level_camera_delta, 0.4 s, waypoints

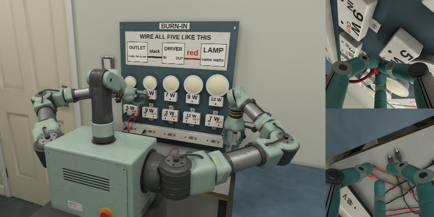R 327 450 959, 5 99 11, -95 8 -29, 24, tips 0 -20 147, 17 10 147, -17 10 147. L -89 300 1225, 76 31 57, -44 -39 81, 3, tips 0 5 142, 11 -2 144, -12 -5 145. Base. Camera 583, 1 28 96, 100 -2 0

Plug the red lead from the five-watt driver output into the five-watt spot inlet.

R500500500500500500501t500500500i500501500m500501500 L507498518496495501507t500501500i471501482m525507483
